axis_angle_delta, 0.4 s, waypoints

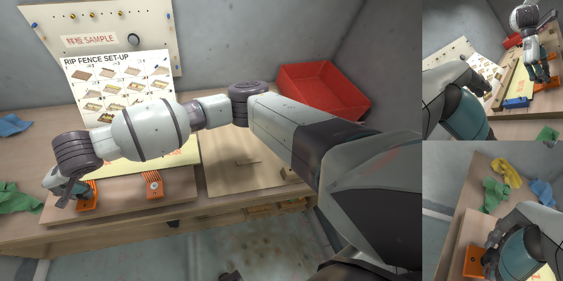R 518 233 86, -1 0 -100, 58 81 -1, 21, tips 21 37 153, 34 79 154, 9 78 154. L 636 511 241, 9 -33 -94, -22 91 -35, 119, tips 21 14 152, 30 -130 154, 6 -130 154. Base. Head -27 54. Camera 143 -34 654, 53 -27 -81, -46 -89 0

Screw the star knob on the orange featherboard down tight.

right position: -0.1 0.2 0.0; rotation: -0.01 -0.01 -1.00 48.9; gripper: 0.6; thumb: 0.2 1.5 -0.4; index: -0.1 -0.7 -0.2; middle: 0.0 -0.6 -0.2
left position: 0.0 0.0 0.0; index: 0.0 0.0 0.0; middle: 0.0 0.0 0.0
head: 0.1 0.0
